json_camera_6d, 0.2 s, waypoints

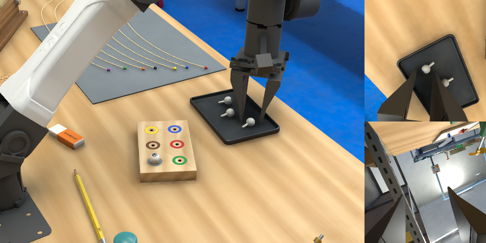R 267 240 423, 64 -21 74, -72 -52 47, 75. L 112 -10 979, -6 92 39, -97 -15 21, 29. Camera 548, 2 -83 -55
{"right": {"position": [0.267, 0.240, 0.423], "rotation": [-0.284, 0.831, 0.478, -0.716, -0.515, 0.471], "gripper": 0.075}, "left": {"position": [0.112, -0.010, 0.979], "rotation": [-0.245, 0.365, -0.898, -0.968, -0.145, 0.205], "gripper": 0.029}}

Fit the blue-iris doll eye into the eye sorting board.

{"right": {"position": [0.267, 0.240, 0.423], "rotation": [-0.284, 0.831, 0.478, -0.716, -0.515, 0.470], "gripper": 0.075}, "left": {"position": [0.109, -0.008, 0.976], "rotation": [-0.279, 0.360, -0.890, -0.958, -0.165, 0.233], "gripper": 0.029}}
